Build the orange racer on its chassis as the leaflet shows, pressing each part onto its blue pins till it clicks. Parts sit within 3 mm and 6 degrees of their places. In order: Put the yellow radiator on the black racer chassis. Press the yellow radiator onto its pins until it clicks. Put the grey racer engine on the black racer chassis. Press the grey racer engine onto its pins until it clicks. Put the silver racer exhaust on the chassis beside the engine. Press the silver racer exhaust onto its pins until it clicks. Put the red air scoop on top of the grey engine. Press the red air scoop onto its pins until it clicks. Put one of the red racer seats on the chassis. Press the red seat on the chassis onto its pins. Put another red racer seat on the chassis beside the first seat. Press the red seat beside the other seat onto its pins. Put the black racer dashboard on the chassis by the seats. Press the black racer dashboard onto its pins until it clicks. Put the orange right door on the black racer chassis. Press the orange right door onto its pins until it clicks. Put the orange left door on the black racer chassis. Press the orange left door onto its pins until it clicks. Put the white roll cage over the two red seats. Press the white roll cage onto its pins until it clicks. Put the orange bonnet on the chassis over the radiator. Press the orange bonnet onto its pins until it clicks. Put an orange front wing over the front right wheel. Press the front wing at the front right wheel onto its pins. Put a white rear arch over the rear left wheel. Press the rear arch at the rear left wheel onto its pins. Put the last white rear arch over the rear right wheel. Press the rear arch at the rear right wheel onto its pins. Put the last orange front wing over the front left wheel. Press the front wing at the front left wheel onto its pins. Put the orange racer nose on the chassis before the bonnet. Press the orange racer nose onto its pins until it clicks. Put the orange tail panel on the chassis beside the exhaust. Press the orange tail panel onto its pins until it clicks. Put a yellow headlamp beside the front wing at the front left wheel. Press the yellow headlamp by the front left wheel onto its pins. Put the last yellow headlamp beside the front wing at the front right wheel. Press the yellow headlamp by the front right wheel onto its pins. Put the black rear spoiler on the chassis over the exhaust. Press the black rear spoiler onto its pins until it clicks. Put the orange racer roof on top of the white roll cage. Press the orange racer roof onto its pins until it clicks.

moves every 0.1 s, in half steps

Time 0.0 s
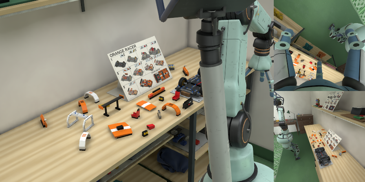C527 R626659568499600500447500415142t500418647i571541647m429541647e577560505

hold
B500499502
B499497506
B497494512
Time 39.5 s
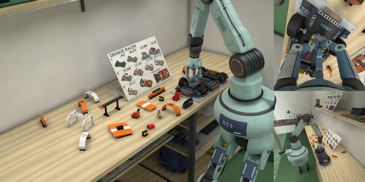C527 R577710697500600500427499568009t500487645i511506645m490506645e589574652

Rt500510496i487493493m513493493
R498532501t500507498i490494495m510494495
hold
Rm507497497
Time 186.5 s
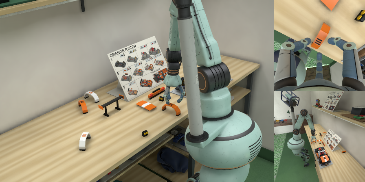C527 R540710638496600494566508575053t500465647i530517646m470517646e553567611

R499546502502500501500t500512500i490494500m510494500
R502526501t500505500i491495500m509495500
R502508501i500499500m500499500
Rt500505498i498498499m502497499
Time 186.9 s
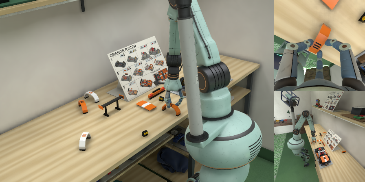C527 R540717638495600494566507575036t500473647i522513647m479513647e550571617

Rt500507497i499497498m501497498
hold
Rt500505498
Rm501496499
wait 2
R500496500
R500480500
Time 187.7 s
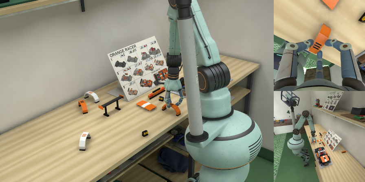C527 R540717638495600495566507575035t500474647i521513646m479513646e550570617

R500464500
R501458498
R501462498i500496500m500496500
R500476500
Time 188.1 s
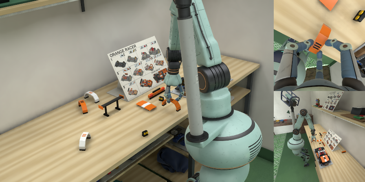C527 R540709638495600495566507575035t500474647i521513646m479513646e554565609

hold
hold
hold
R516484517500508500500
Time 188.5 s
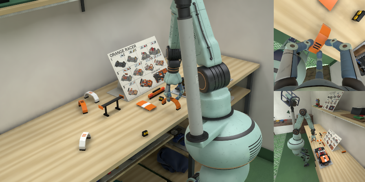C527 R540707638495600495566507575035t500474647i522513646m479513646e554565608

R534466534501518498500
R551452549501528498500
R563444559501534498500
R568438564501536498500
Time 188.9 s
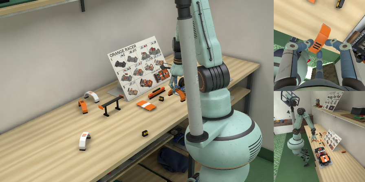C527 R550697648495600496579507561035t500474647i522513646m479513646e561561604

R569436566501536498500
R567436566501538498500
R567438566501538496500
R569440566501536496500
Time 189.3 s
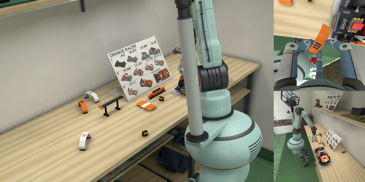C527 R565683663495600497593506536035t500474647i522513646m479513646e566560602

R571446567501536498500
R574458570501540498500
R576472572501542498500
R575486574501542498500
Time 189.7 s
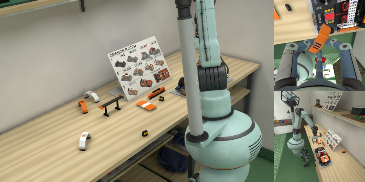C527 R582673678495600499600505507035t500474647i522513646m479513646e571562608

R577502575500540500500
R577518575500540500500
R576530572502540499500
R574538572502540499500
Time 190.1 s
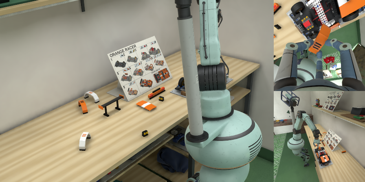C527 R599677694494600500597506476035t500474647i522513646m479513646e579569623

R574542572502540499500
R574544572502540499500
R572544571502540501500
R568544568502538501500
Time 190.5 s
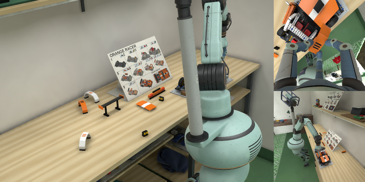C527 R615686710494600502585506447035t500474647i522513646m479513646e589582637

R564544561502534501500
R542546543502522499500
R521546522502512499500
R506528508
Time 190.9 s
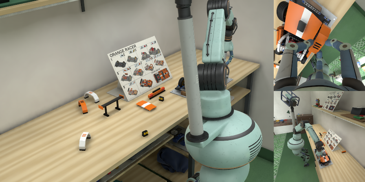C527 R625694719494600503574506433035t500474647i522513646m479513646e597594646

hold
hold
hold
R500520500
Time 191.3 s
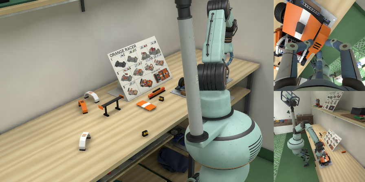C527 R626697720495600504574506433035t500474647i522513646m479513646e597595646

R502540501
R502546501499500502500
R500538500
R500526500502500501500
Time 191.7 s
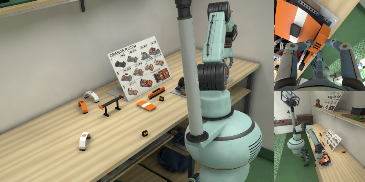C527 R626706720494600503574507433035t500474647i522513646m479513646e598599649

R498516499
R500508500
R500504500
hold
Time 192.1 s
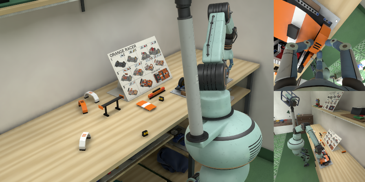C527 R626708720494600504574507433035t500474647i522513646m479513646e598600649

hold
Rt500504499i500497499m501497499
Rt500501500i500499500m500499500
Rt500499500i501501500m499501500
Rt500497500i503502500m497502500
Rt500495500i505502500m495502500
Ri504501500
hold
